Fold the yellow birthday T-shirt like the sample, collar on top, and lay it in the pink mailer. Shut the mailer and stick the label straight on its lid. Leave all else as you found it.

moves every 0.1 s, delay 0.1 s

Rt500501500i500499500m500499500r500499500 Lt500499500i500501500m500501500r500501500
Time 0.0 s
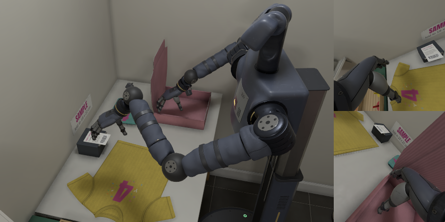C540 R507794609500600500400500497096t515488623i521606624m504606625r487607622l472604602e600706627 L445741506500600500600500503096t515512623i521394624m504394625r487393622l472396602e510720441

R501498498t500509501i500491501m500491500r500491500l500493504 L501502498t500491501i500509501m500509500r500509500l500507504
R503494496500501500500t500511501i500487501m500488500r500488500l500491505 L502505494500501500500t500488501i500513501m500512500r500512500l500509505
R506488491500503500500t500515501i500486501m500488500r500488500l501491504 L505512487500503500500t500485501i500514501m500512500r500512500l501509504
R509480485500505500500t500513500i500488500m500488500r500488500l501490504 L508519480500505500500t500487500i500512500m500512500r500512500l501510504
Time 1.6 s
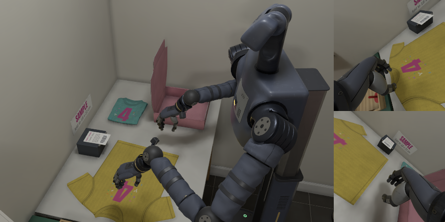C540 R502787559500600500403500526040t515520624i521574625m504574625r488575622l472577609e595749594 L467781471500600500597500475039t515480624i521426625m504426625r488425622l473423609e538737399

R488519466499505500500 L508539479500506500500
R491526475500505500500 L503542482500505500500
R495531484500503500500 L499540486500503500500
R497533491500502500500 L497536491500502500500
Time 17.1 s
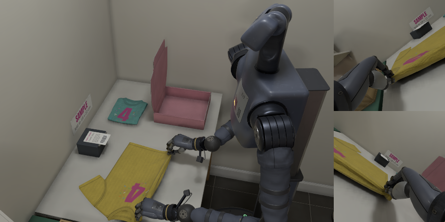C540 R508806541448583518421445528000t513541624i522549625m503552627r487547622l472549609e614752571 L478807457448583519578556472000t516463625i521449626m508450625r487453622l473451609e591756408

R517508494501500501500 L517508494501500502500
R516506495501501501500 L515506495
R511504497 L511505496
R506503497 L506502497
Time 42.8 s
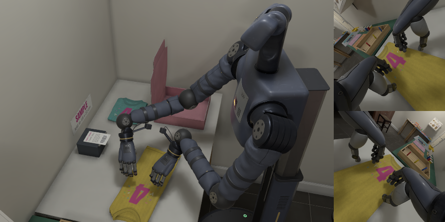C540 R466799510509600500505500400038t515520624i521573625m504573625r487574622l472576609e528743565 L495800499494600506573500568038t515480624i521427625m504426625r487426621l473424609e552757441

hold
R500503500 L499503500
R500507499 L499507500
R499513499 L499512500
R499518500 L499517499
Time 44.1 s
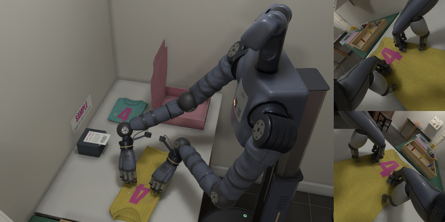C540 R465811510509600500505500400038t515520624i521573625m504573625r487574622l472576609e527743560 L494812498494600506573500568038t515480624i521427625m504426625r487426621l473424609e553757441

R500501500 L500500500
R500503500 L500501500
R500503500 L500502500
R501503500
R501504500 L500501500
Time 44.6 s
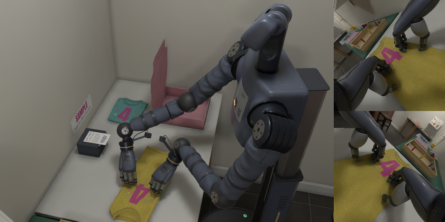C540 R465812510509600500505500400038t515520624i521573625m504573625r487574622l472576609e527743560 L494812498494600506573500568038t515480624i521427625m504426625r487426621l473424609e553757441

R501505500 L500502500
R501505500
hold
L500502500
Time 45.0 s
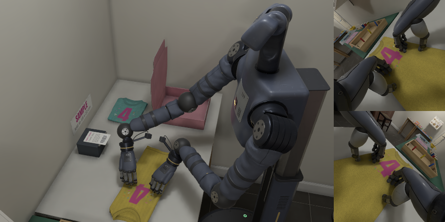C540 R465813510508600500505500400038t515520624i521573625m504573625r487574622l472576609e527743559 L494813498494600506573500568038t515480624i521427625m504426625r487426621l473424609e553757441

R501505501m500501501 L499503500t500500501r500499501
hold
Rt500501500
Ri500501500
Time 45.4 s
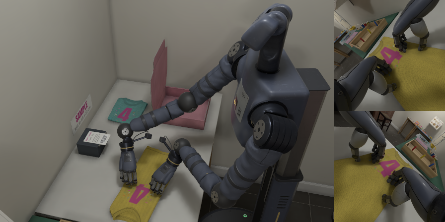C540 R465813510508600500505500400038t515520624i521573625m504573625r487574622l472576609e527743559 L494813498494600506573500568038t515479625i521427625m504427625r487426622l473424609e553757442

Rm500502501
hold
Rt500506500i500496500m500496501r500495500l500495500 L500502500t500494499i500504500m500504500r500506500l500505500
Rt500505500
Rt500505500i500496500m500496500r500495500l500495500 L499503500i500504500m500504500r500506499l500505500
Rt500505500i500496500m500495500r500495500l500495500 L499503500t500496500i500504500m500504500r500506499l500505500
Ri500496500r500495500l500495500 L500503500i500504500m500504500r500506500l500505500
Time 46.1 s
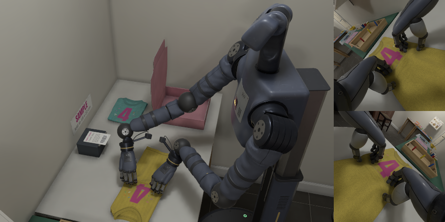C540 R465813510508600500505499400029t515524625i521568625m504568625r487568622l472570609e527743559 L494813498494600506573500568028t515474624i521431625m504431625r487433621l473430609e553757442

Rt500505500i500496500m500496501r500494500l500495500 L500504500t500497500i500504500m500504500l500505500
Rt500505500i500496501m500496501r500494500l500495500 Lt500496500i500504500m500504501r500505500l500505500
Rt500506499i500496500m500496500r500494500l501495500 Lt500496500i500504500m500503501r500506500l500504500
R500506501t500506500i500494500m500495500r500494500l501495500 Lt500496500i500505500m500504501r500506500l500505500
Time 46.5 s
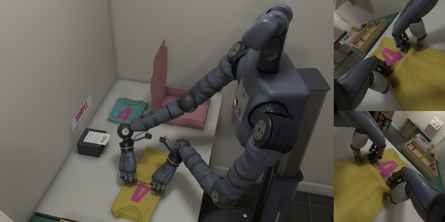C540 R465813510508600500505500400020t515529625i521564626m504563625r487561622l472563609e527743559 L494813499494600506573500568020t515471624i521436625m504436625r487439622l473437609e553757442

Rt500505500i500493500m500495500r500494500l500495500 Lt500495500i500505500m500504500r500506500l500504500
Rt500505500r500494500l500495500 Lt500495500i500505500m500505500r500506499l500505500
Rt500506500i500493500m500496501r500494499l500495500 Lt500495500i500505500m500505500r500507499l500505500
R501505502t499507499i500492499m500496500r500494499l500495500 Lt500494500i500506500r500506500l500505500
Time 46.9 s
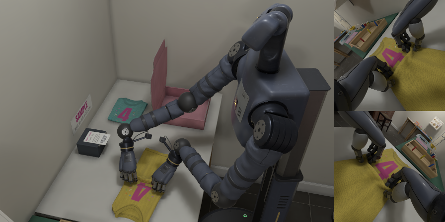C540 R465813509508600500505499400010t516533625i521557626m504558625r487554622l472557609e526743559 L494813499494600506573500568011t515468625i521441626m504442625r487445622l472443609e553757442

Rt499507499i500492499m500495500r500494500l500495500 Lt500494500i500506500m500504501r500505500l500505500
Rt500507499i500492498m500495500r500495500l500495500 Lt500493499i500507499m500505500r500506500l500505500
R500505502t500503499i499492498m500495500l500495500 Lt500497499i500507499m500505500l500505500
Rt500505499i499496499m500499500 Li500507499m500506500
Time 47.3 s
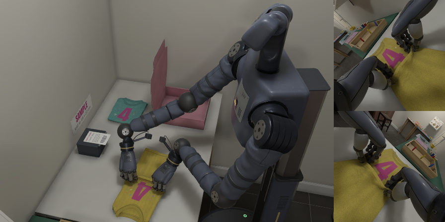C540 R465813509508600500505499400004t515534625i522552626m504554626r487548622l472550609e527743559 L494813499494600506573500568005t515466625i522446626m504446626r487451622l472449609e553757442

R500505503t501521493i498488496m500496498 Li499507498m500506499
Rt504536484i498481491m500492495 L501504500t500495499i499504499m500501499
Rt506544475i497475487m501488493 Lt501479493i498510496m500504497
Rm501488494 Lt503464485i498518492m500508496
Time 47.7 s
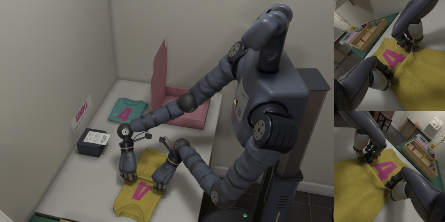C540 R466813509508600500505499400001t516537625i521552626m504553625r487548622l472549609e527743559 L494813499494600506573500568002t515465625i521449626m504448625r487452622l472451609e553757442

Rt505542476 Lt506456476i497524488m501511494
R500504502 L501504499m501512494
Li498525487
hold
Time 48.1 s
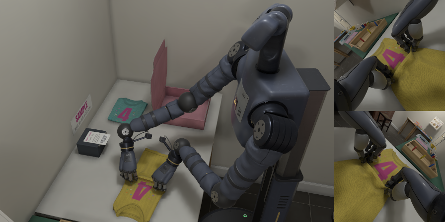C540 R466813510508600500505499400001t516537624i522552626m503553625r487548622l472549609e527743559 L494813499494600506573500568000t516462625i522448626m502448625r487452622l472451609e553757442

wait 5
R499502502 L501502498
R498499501 L501499497
R497493499 L500493495
R496487498 L499487493i497526487
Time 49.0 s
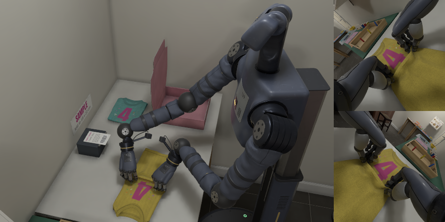C540 R465813509509600500505500400001t516537624i522553626m503553625r487548622l472549609e527743559 L494812498494600506573500568000t515462624i521448626m502449625r487453622l472451609e553757441

R496482496 L498482492
R495479494501500500500 L498479491
R495479492 L498479490
R494479490 L497480489
